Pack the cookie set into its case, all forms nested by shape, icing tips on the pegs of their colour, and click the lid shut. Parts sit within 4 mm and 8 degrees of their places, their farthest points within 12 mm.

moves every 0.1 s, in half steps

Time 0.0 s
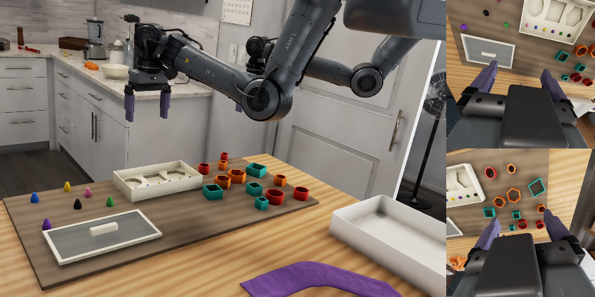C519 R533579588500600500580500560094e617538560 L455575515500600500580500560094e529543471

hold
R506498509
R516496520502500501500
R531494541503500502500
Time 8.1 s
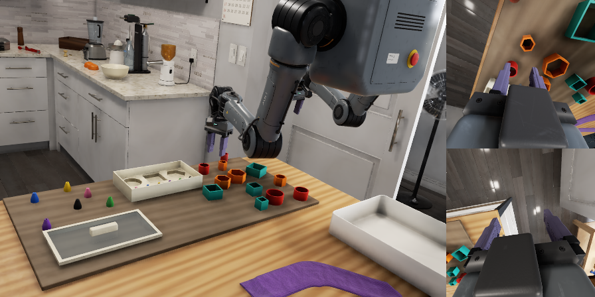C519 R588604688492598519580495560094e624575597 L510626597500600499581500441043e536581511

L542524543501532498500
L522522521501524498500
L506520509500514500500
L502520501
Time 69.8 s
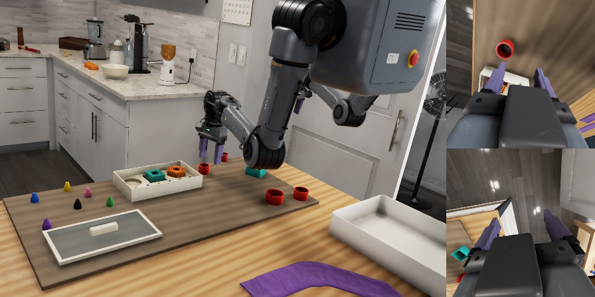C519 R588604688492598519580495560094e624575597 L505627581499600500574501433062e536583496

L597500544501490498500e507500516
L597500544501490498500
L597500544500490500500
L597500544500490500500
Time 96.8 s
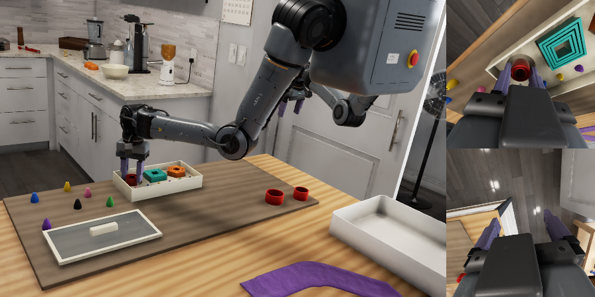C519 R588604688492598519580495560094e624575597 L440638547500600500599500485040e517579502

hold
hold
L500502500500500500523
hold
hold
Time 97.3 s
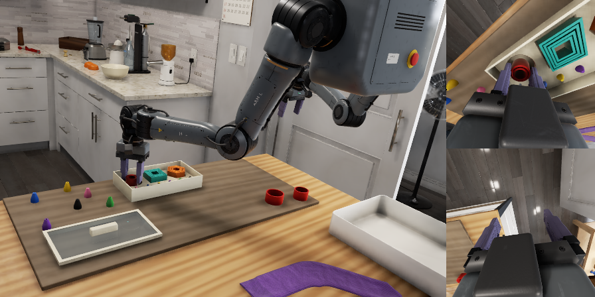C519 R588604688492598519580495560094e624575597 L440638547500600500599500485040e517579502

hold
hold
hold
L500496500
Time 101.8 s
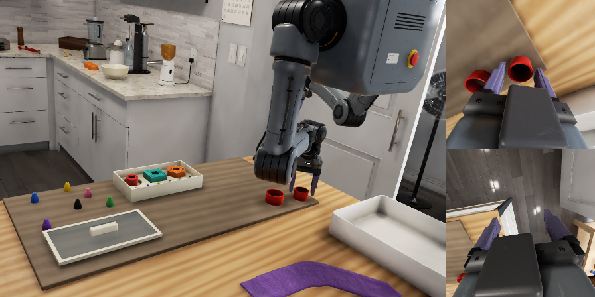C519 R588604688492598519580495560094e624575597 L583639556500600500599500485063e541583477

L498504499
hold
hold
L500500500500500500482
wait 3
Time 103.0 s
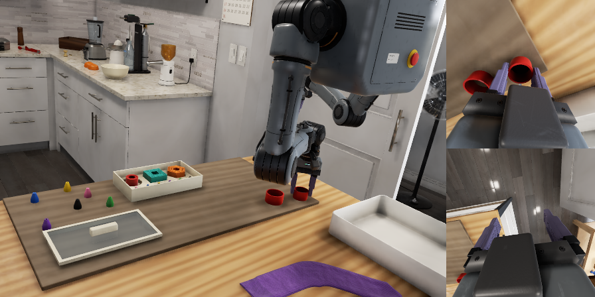C519 R588604688492598519580495560094e624575597 L583640556500600500599500485050e541583476

L502464501
L496438500500498500500
L478428498500484500500
L455434496499470502500
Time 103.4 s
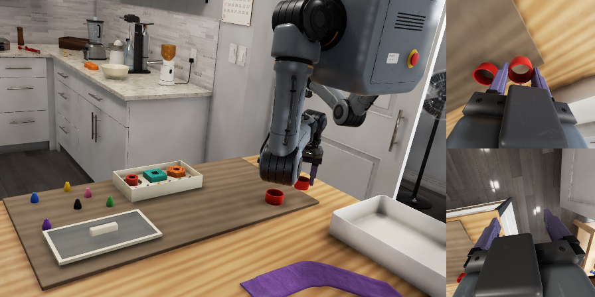C519 R588604688492598519580495560094e624575597 L581628556501600501599499490050e544583474

L426456494499466502500
L403480493499466502500
L390494490500468500500
L389498492500468500500e515492469
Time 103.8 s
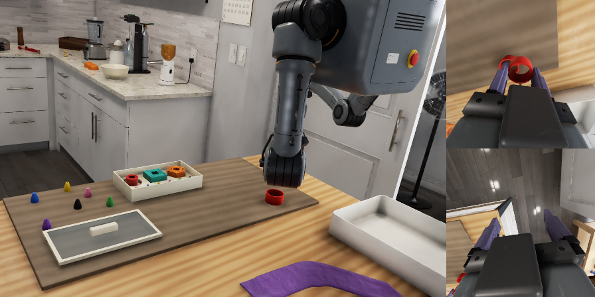C519 R588604688491598519580495560094e624575597 L561622555501600500599499516050e545581467

L391500493501468503500e519494481
L390500495501468503500e519498493
L388500494500468500500e518500502
L389500492500468500500e518502513
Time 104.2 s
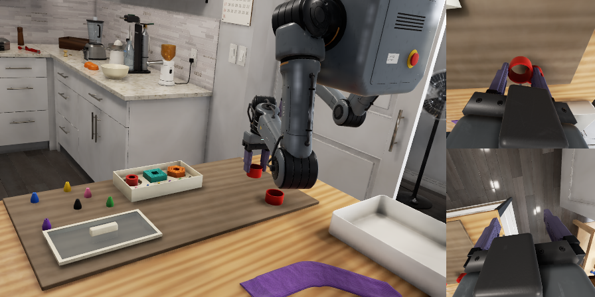C519 R588604688492598519580495560094e624575597 L537622553501600500592499540050e550581465

L390500495501468503500e511506524
L390500495501470503500e503508533
L388500494499468502500
L388500494499468502500
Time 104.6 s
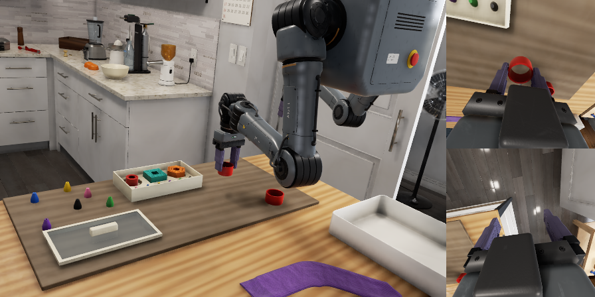C519 R588604688492598519580495560094e624575597 L512622551500600500579500561050e553582471

L388500494499468502500
L390500495500468500500
L390500495500468500500
L390500495500470500500
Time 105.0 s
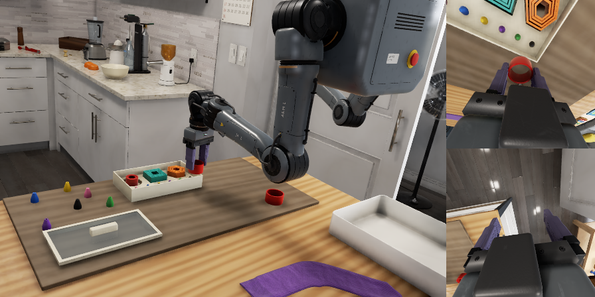C519 R588604688492598519580495560094e624575597 L488622550500600500562500578050e546584482

L389498492500470500500
L389498492500470500500
L391498493500468500500
L391498493500468500500
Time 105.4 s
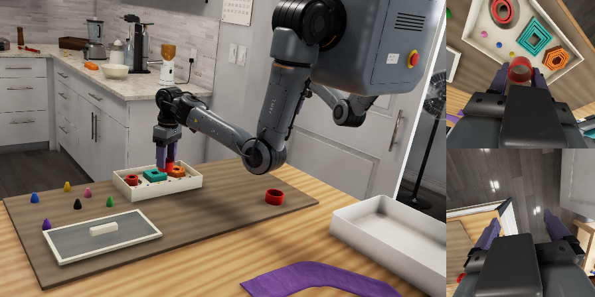C519 R588604688492598519580495560094e624575597 L463622548500600500541499591050e533583493

L391502493499470502500
L397508492499474502500
L423514494499474502500
L457520497499478502500
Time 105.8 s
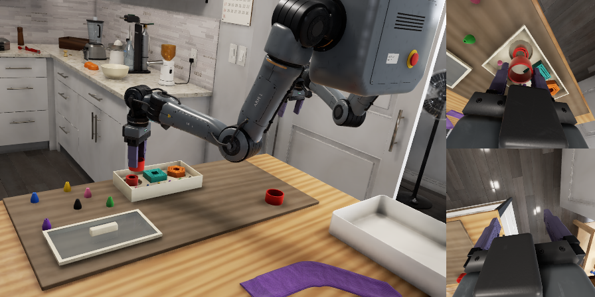C519 R588604688491598519580495560094e624575597 L442623547500600500521500598050e519579500

L482522498500488500500
L496518500502496501500
L500514500
L503510499
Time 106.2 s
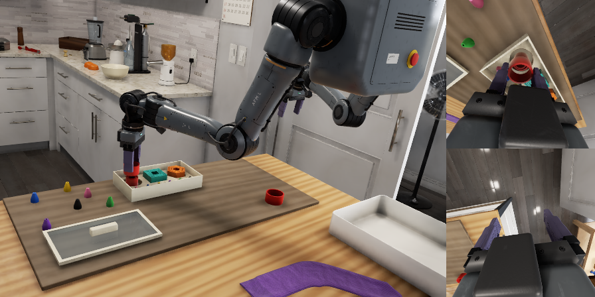C519 R588604688492598519580495560094e624575597 L439627547500600500515500599050e518579501

L502506501
hold
L500500500
hold
L500500500
L502506501
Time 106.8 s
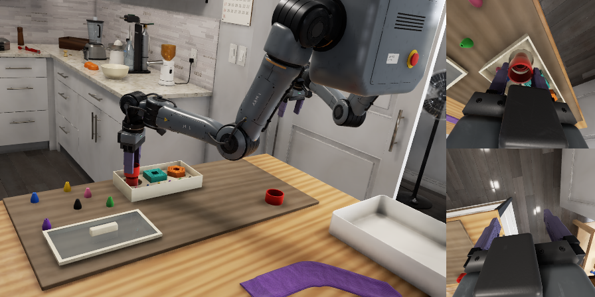C519 R588604688492598519580495560094e624575597 L440628547500600500515500599050e518579501

L503514502
L503522502
L502526501
L499530502
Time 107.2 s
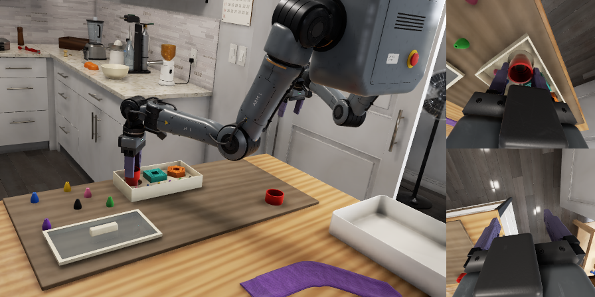C519 R588604688492598519580495560094e624575597 L440633547500600500515500599050e518579502

L499530502
L500526500
L500520500
hold
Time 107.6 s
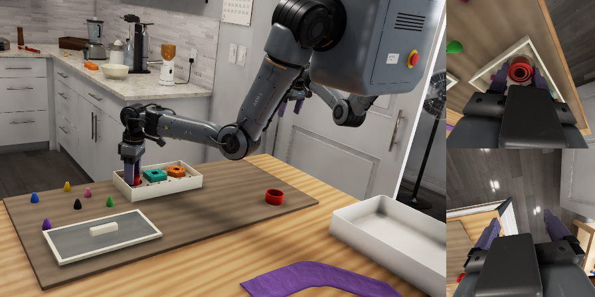C519 R588604688492598519580495560094e624575597 L440638547500600500515500599050e519579503

L500502500
hold
hold
L500500500500500500515
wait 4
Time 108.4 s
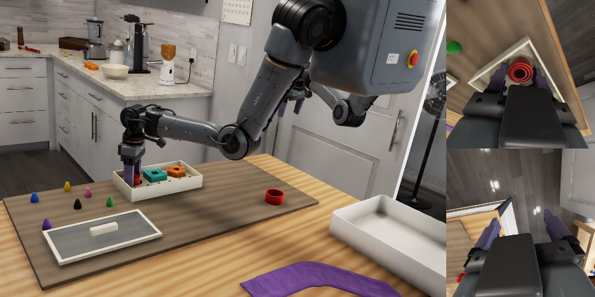C519 R588604688492598519580495560094e624575597 L440639547500600500515500599062e519579503

hold
hold
L500496500
L500482500
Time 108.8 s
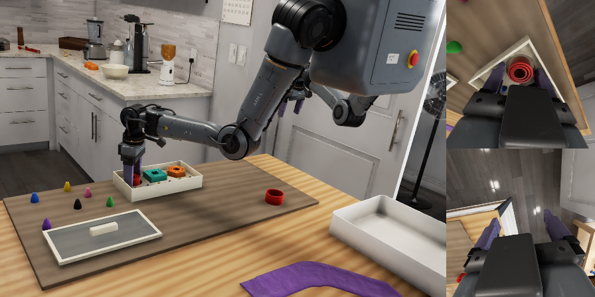C519 R588604688492598519580495560094e624575597 L440638547500600500515500599065e519579503

L500458500
L519448500
L555452499
L586470498
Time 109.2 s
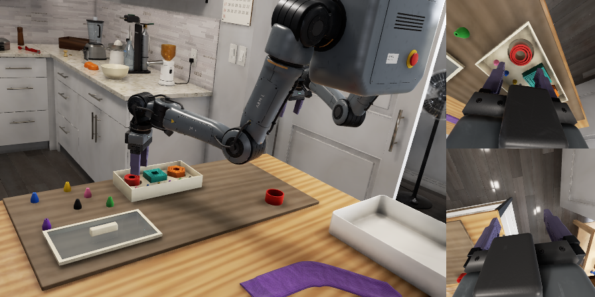C519 R588604688492598519580495560094e624575597 L448627547499600500515500599065e522581499

L600488499
L604498499
L604500499
L604502499
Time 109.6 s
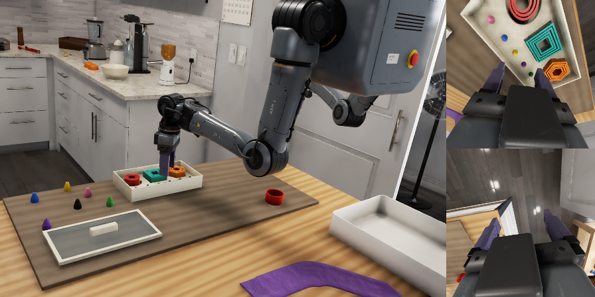C519 R588604688492598519580495560094e624575597 L471627547499600500515500599065e536584488

L603502498
L603500498
L603500498
L603500498
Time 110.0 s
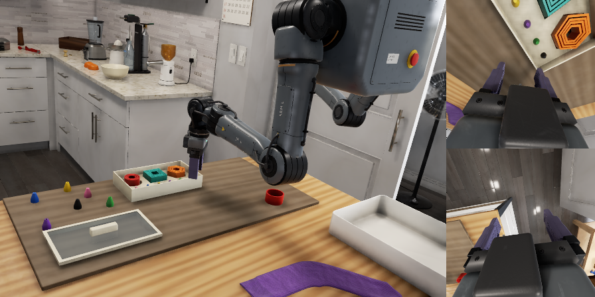C519 R588604688492598519580495560094e624575597 L494627546499600500515500599065e545583475

L602502500
L602502500
L603500498
L603500498
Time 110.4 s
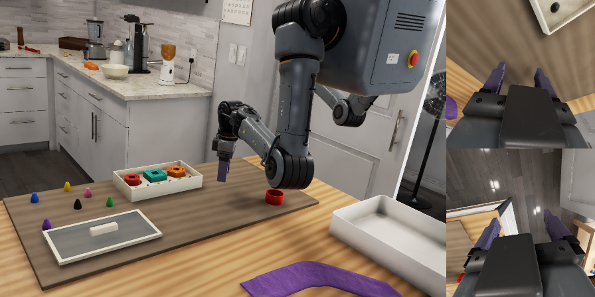C519 R588604688492598519580495560094e624575597 L517627546499600500515500599065e546580462

L602500500
L602500500
L602500500
L602502500
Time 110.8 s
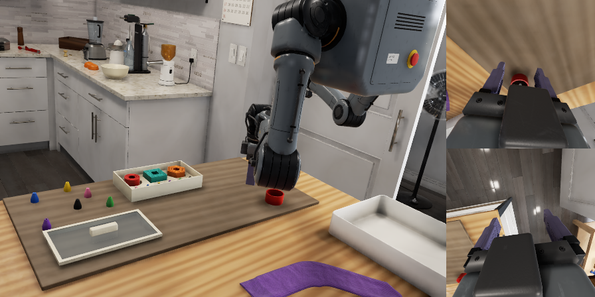C519 R588604688492598519580495560094e624575597 L539627545499600500515500599065e537578456

L600504502
L589510501
L568518500
L542524500
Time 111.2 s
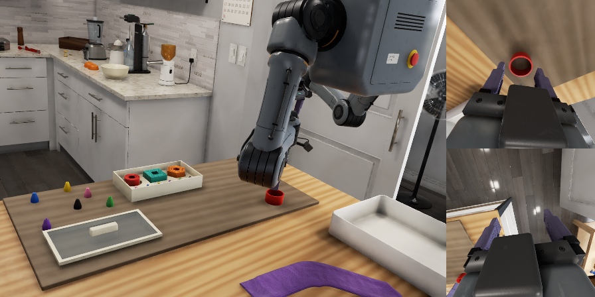C519 R588604688492598519580495560094e624575597 L557630545499600500515500599065e529578459

L518524502
L503516502
L499506502
hold
